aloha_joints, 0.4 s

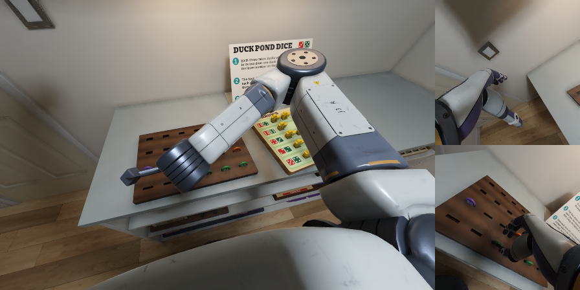R joints 97 13 -98 133 58 -99 119, 370 21 873, 1 0 -100, 100 2 1, 30, tips 15 24 124, 24 69 125, 6 69 125, -10 41 66, -21 39 59. L joints 119 49 -74 68 81 -97 17, 607 382 1218, 0 0 -100, -100 0 0, 96, tips 15 12 123, 21 -106 124, 4 -106 125, -13 -107 122, -28 -104 102. Torso joints 581. Base. Head -15 51. Camera 123 -18 1287, 61 -16 -78, -25 -97 0
[2.072, 0.860, -1.298, 1.179, 1.421, -1.685, 0.298, 1.00, 0.015, 0.012, 0.123, 0.021, -0.106, 0.124, 0.004, -0.106, 0.125, -0.013, -0.107, 0.122, -0.028, -0.104, 0.102, 1.696, 0.221, -1.714, 2.318, 1.016, -1.728, 2.074, 0.31, 0.015, 0.024, 0.124, 0.024, 0.069, 0.125, 0.006, 0.069, 0.125, -0.010, 0.041, 0.066, -0.021, 0.039, 0.059, 0.581, 0.000, 0.000, 0.000, -0.255, 0.893]

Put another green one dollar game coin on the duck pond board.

[2.071, 0.861, -1.298, 1.181, 1.421, -1.684, 0.299, 1.00, 0.015, 0.012, 0.123, 0.021, -0.106, 0.124, 0.004, -0.106, 0.125, -0.013, -0.107, 0.122, -0.028, -0.104, 0.102, 1.676, 0.203, -1.736, 2.304, 0.997, -1.728, 2.098, 0.31, 0.015, 0.024, 0.124, 0.024, 0.069, 0.125, 0.006, 0.069, 0.125, -0.010, 0.041, 0.066, -0.022, 0.040, 0.059, 0.581, 0.000, 0.000, 0.000, -0.255, 0.893]
